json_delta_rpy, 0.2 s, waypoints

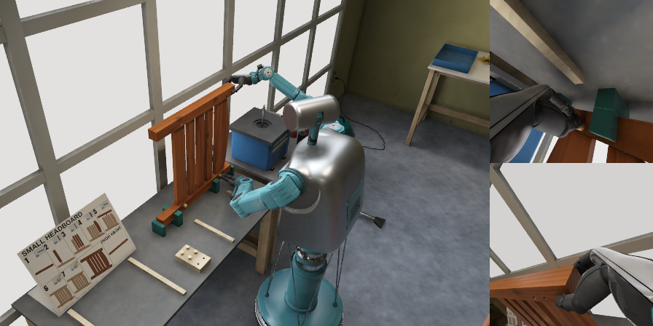R 642 -216 542, 0 94 -34, 100 0 0, 39, tips 16 18 124, 21 71 126, 5 72 126. L 595 -129 72, 100 -3 -2, 3 77 64, 0, tips 14 -44 123, 21 -50 125, 4 -45 123. Base. Camera -380 1364 1474, 40 -70 -59, -85 -53 6

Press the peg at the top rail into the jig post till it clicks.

{"right": {"position": {"x": 0.9, "y": 0.1, "z": -0.8}, "rotation": {"roll": 0.0, "pitch": 0.1, "yaw": 0.1}, "grip": 0.25, "thumb": {"thumb_x": 2.7, "thumb_y": 38.9, "thumb_z": -13.0}, "index": {"index_x": -1.0, "index_y": -24.2, "index_z": -7.7}, "middle": {"middle_x": 0.1, "middle_y": -16.2, "middle_z": -5.2}}, "left": {"position": {"x": 5.1, "y": 1.1, "z": 0.6}, "rotation": {"roll": 0.2, "pitch": -0.1, "yaw": 0.2}, "thumb": {"thumb_x": 5.3, "thumb_y": -30.1, "thumb_z": -16.9}, "index": {"index_x": -1.9, "index_y": 23.7, "index_z": -12.9}, "middle": {"middle_x": 1.4, "middle_y": 6.4, "middle_z": -4.5}}, "base": {"forward": 0.1, "left": 0.2, "turn_left": 0.0}}
